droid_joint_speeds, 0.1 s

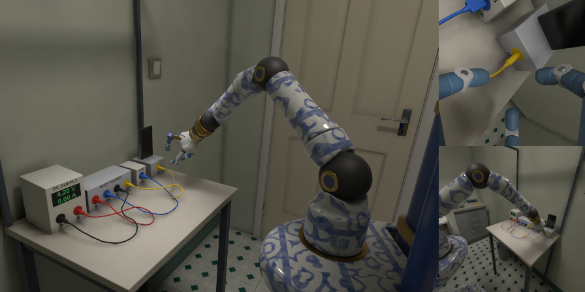R joints 52 49 5 84 61 16 -21, 573 -476 104, 63 -28 -73, -2 -94 34, 59, tips 0 -37 138, 33 19 139, -33 19 139. Torso joints 542. Base. Camera 288 668 564, 8 -94 -33, -99 -11 5

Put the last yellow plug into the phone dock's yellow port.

[1.34, -0.25, 1.52, 0.81, 1.99, -0.57, -2.69, 0.58, 0.000, 0.000, 0.000, 0.000, 0.000, 0.000, 0.000, 0.000, 0.000, 0.004, 0.000, 0.000, 0.00]
